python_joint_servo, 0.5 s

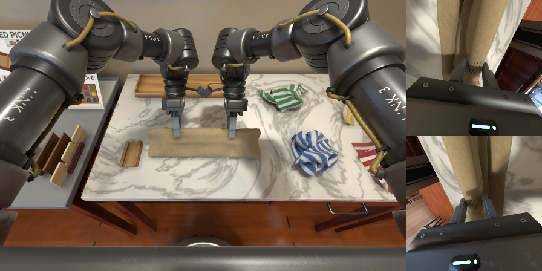R joints 100 -3 -133 64 -69 57 -117, 504 -94 887, -53 1 -85, 85 -1 -53, 35. L joints 100 -6 -135 62 -68 59 61, 507 88 887, -53 0 -85, -85 0 53, 35. Torso joints 712. Base. Head 0 54. Camera 123 0 1397, 58 0 -81, 0 -100 0
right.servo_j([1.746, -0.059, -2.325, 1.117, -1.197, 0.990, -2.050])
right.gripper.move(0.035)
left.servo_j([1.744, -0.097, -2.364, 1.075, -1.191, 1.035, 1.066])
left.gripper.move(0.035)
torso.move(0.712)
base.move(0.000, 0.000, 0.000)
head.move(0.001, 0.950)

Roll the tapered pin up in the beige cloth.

right.servo_j([1.746, -0.059, -2.324, 1.117, -1.199, 0.989, -2.046])
right.gripper.move(0.029)
left.servo_j([1.745, -0.093, -2.359, 1.083, -1.193, 1.030, 1.069])
left.gripper.move(0.029)
head.move(0.004, 0.950)
